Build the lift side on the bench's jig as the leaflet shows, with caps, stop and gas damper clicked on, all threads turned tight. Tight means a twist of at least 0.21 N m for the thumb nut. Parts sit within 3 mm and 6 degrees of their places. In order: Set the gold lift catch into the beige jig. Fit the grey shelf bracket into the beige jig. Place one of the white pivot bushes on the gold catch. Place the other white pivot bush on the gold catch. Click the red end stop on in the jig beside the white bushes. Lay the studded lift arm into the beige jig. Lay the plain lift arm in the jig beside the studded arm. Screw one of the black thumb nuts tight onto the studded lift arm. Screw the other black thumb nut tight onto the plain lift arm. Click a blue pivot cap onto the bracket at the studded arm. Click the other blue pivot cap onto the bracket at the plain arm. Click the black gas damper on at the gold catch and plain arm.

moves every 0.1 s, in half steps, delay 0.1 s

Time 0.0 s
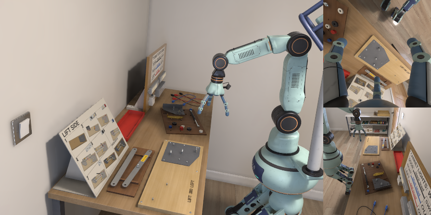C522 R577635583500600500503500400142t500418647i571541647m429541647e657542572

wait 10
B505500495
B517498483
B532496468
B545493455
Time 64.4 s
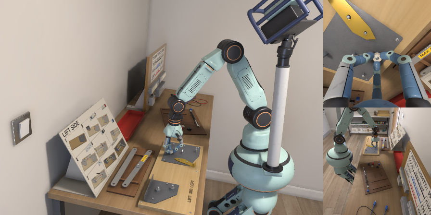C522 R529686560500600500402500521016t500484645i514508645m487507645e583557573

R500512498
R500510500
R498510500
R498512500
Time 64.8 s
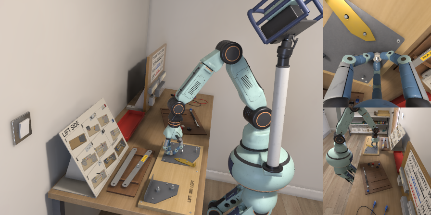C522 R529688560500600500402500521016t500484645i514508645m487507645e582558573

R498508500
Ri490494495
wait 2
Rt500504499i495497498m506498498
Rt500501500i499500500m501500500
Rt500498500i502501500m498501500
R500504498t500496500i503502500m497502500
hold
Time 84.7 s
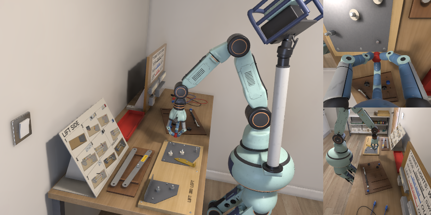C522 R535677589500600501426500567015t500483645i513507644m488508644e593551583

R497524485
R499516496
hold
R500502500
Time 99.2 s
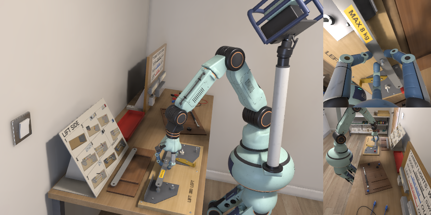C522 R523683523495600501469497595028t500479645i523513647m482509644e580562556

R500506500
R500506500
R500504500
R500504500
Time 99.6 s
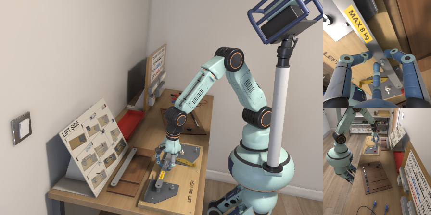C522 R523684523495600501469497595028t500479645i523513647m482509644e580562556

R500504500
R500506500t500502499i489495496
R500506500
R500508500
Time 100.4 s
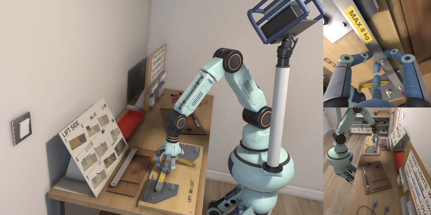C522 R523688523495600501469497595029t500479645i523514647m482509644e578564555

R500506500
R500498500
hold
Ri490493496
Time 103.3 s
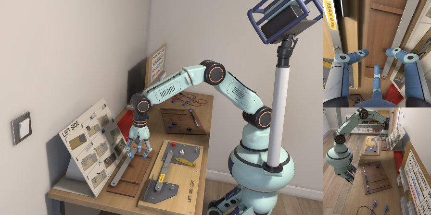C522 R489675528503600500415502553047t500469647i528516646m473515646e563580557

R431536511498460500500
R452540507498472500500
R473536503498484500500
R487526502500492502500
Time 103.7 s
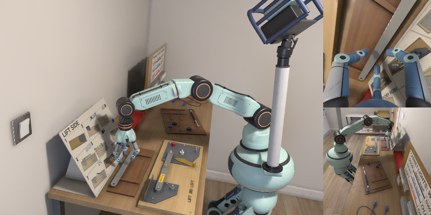C522 R474683530506600499403506524046t500469647i528516646m473515646e552599556

R496514501
hold
hold
hold
hold
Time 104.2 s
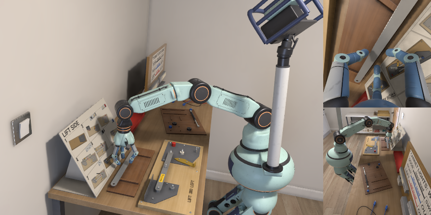C522 R473685530505600499403505522046t500469647i528516646m473515646e550602556

hold
R500502500
R500504500
R500508498
R500510498
R500510500
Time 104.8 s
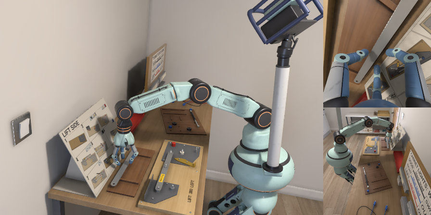C522 R473686530505600499403505522046t500469647i528516646m473515646e550602556

R500510502
R500512500
R500512500
R498510500
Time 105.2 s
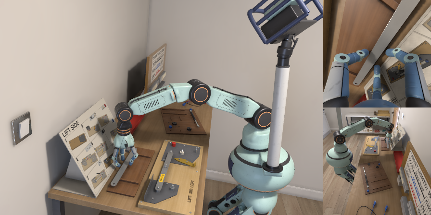C522 R473689530505600499403505522046t500469647i528516646m473515646e550604556

R498510500
R500512500
R500512500
R500510500
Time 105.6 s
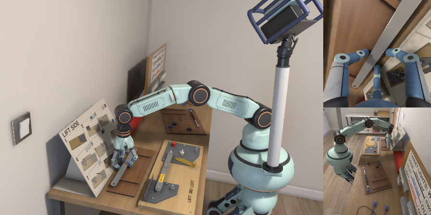C522 R473691530505600499403505522046t500469647i528516646m473515646e549605555

R500510500
R500500500m500501500
hold
hold
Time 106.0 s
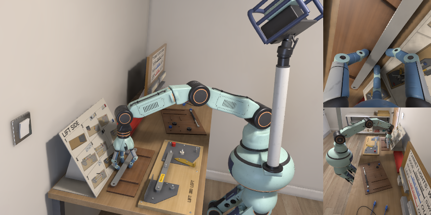C522 R472692530505600499403505522046t500469647i528516646m473515646e549605555

R502500500
hold
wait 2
R500498500t500506500i495498500m504497500
Rt500512500i490495500m510494500
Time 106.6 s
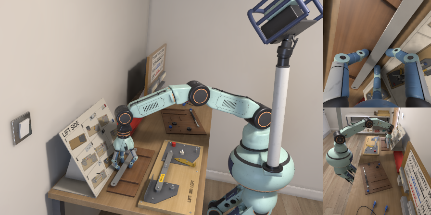C522 R473692530505600499403505522046t500469647i527516646m473516646e549605555

Rt500512500i490494500
Rt500501499i500499500m500500499
Rt500504496i498497497m502497497
Rt500509495i493494495m507493495
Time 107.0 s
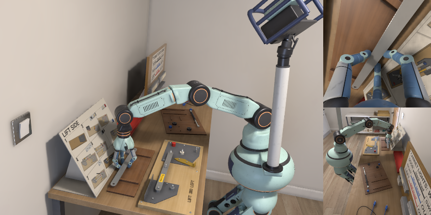C522 R473691530505600499403505522033t500475648i521513647m480513647e549605555

Rt500511495i490493494m510492495
Ri492493496m508493496
Rt500512496m506492497
Rt500513496i497493499m504492498
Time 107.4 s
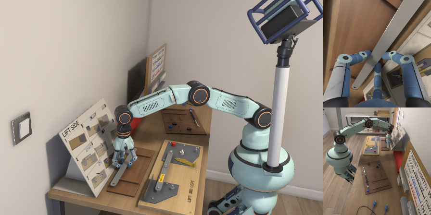C522 R473692530505600499403505522027t500475646i516512644m484512644e549605555

hold
R500498500t500511496i498493499m503492498
R500494500t500510496i499493498m501492498
R500488500t500509496i500493498m500492498
R502478500t500509497i497496498m504496498
R504470499t500509497
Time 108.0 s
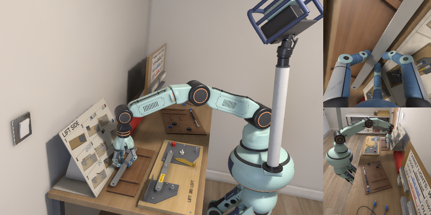C522 R473691530505600499403505522028t500475647i517512645m483511645e549604555

R513458498t500509497m504497498
R522454500t500508497
R537452499i498496498m502495498
R551458498500500498500
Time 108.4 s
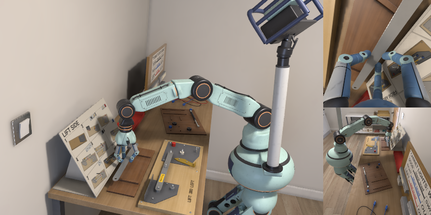C522 R474684530505600499403505522028t500475647i516512644m484513645e552597556

R568466497
R582474496
R595482496
R600490497
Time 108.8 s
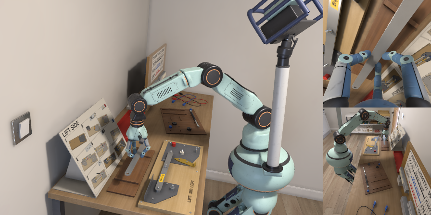C522 R489676529505600499403505522028t500475647i516512644m484512644e562580558

R603496496
R603498496
R601504495500498498500i499496499m501495499
R595508496
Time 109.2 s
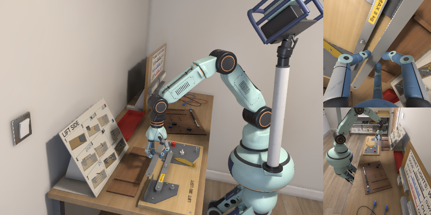C522 R511675528504600499403505522028t500475647i516512644m484512644e575565560

R582514496
R566516497
R549518498
R533516498
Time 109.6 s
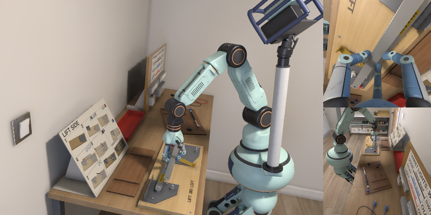C522 R529678528505600499402505521028t500475647i516512644m483512645e583559561

R518514500
R508508500
R502504500
hold
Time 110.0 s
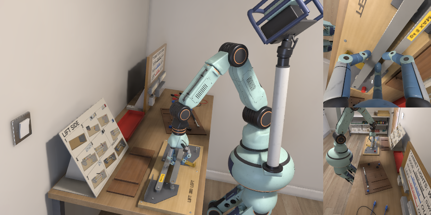C522 R534681528505600499402505521028t500475647i516512644m483512645e584558560

hold
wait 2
R502500500
R504502501
R502504500
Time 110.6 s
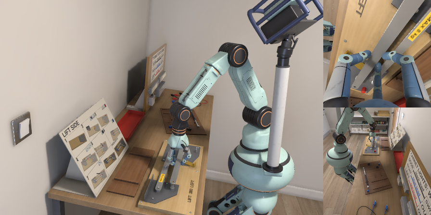C522 R534682528505600499402505521028t500475647i516512644m483512645e584558560

R502506500
R500506500498500500500
R500506500
R500506502
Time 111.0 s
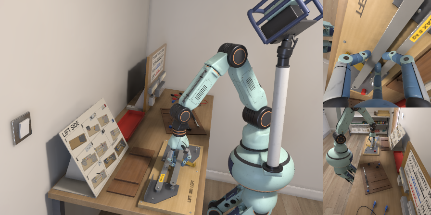C522 R535683528505600498402506521028t500475647i516512644m483512645e583559560

R500506502
R500504500
R500504500
R500506500
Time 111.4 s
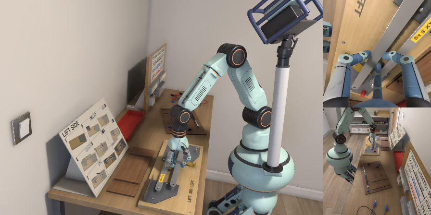C522 R535685528505600498402506521028t500475647i516512644m483512645e583559560

R500506500
R500506500
R500506500
R500508500
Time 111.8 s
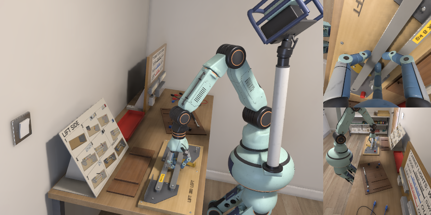C522 R535686528505600498402506521028t500475647i516512644m483512645e582560559

R500498500
hold
hold
hold
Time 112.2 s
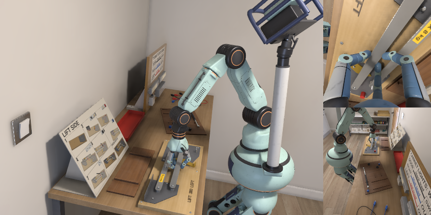C522 R535686528505600498402506521028t500475647i516512644m483512645e582560559

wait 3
R500500500
R500504500
R500506500
R500506500
R500504500
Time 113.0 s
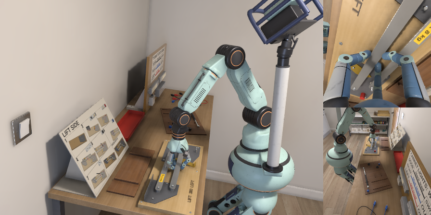C522 R535687528505600498402506521028t500475647i516512644m483512645e581560559

R500504500t500507497m502496498
R500506500
R500506500
R500498500
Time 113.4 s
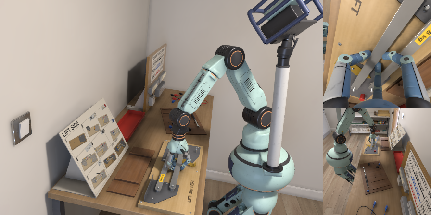C522 R535688528505600498402506521027t500475646i516512644m484512644e581561559

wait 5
Rt500505499i499498500m501498500
Rt500501500i500499500m500499500
Rt500498500i502501500m498501500
Rt500496500i504502500m497502500
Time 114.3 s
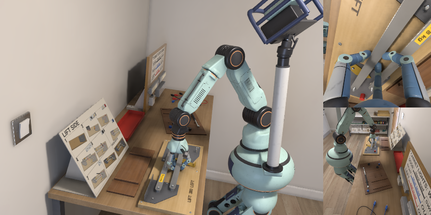C522 R535688528505600498402506521029t500474647i516513644m483513644e581561559

Rt500495500i505502500m496502500
hold
Ri504501501m496501501
Ri505501502m495501502
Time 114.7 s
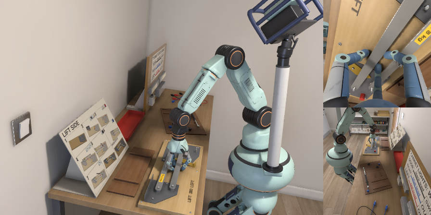C522 R535688528505600498402506521038t500469647i521515644m480515644e581561559

R500498500i505501502m495501502
R500490500i504501501m496501501
R502476502500498500500
R503462507500496500500m498500500
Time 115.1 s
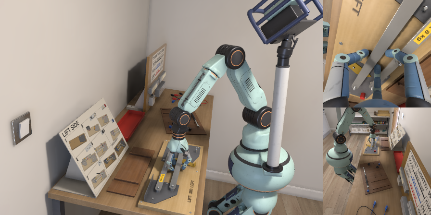C522 R535687528505600498402506521044t500469647i525516646m475516646e581560559

R504454519500488500500t500503499i499498500m501498500
R508454542500476502500t500506498i494496498m506496498
R515462566500464502500t500501500i500499500m501499500
R520476585498454502500t500504499i496498499m504498499
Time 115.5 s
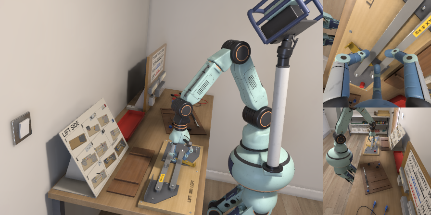C522 R536677535504600499400504508038t500473646i523514645m477514646e587555564

R523488598498446502500t500498501i502501501m498501501
R524494605500440502500
R525498609500438502500i502501501
R527500611500440500500
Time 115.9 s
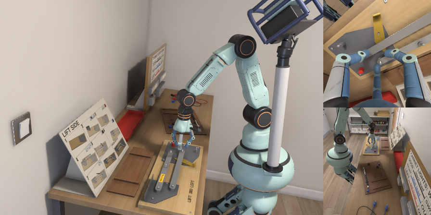C522 R540675553503600498404502473040t500472646i524514646m476514646e596550573

R525500611502440500500
R525500609502438502500
R527500609500438502500
R525500611502438502500
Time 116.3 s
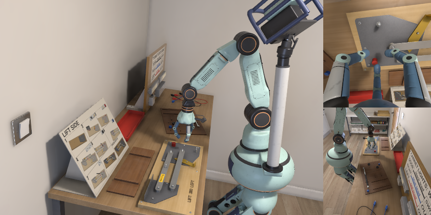C522 R546675580502600498430500428041t500471647i525514646m475514646e602547580

R525502611502438502500
R525502611502440500500
R525500611502440500500
R527500613502438500500
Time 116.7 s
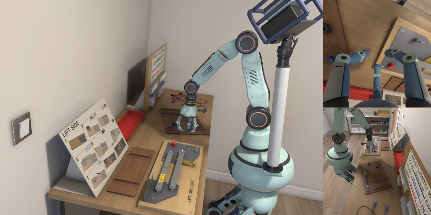C522 R552675604501600498469498405041t500471647i525514646m475514646e605546585

R525502609502438500500
R524506607504440501500
R523514600504444503500
R519528587502452500500
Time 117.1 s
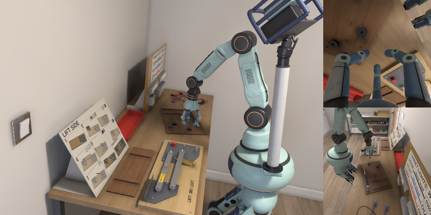C522 R557675627500600499514499401041t500471647i525514646m475514646e604548592

R515538570502462500500
R509542547502476500500
R505538525502486500500
R502528511
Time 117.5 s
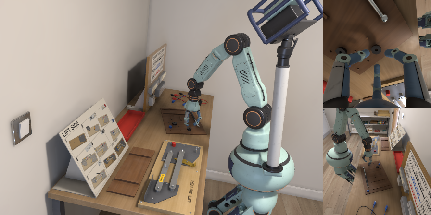C522 R560683640500600499537499407041t500471647i525514646m475514646e598552602

R500518502
hold
hold
hold
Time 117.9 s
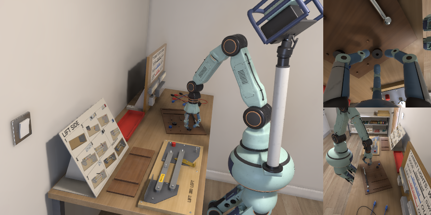C522 R560686641500600499539499408041t500471647i525514646m475514646e596554604

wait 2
R502504500
R504510501
R504518501
R502522500
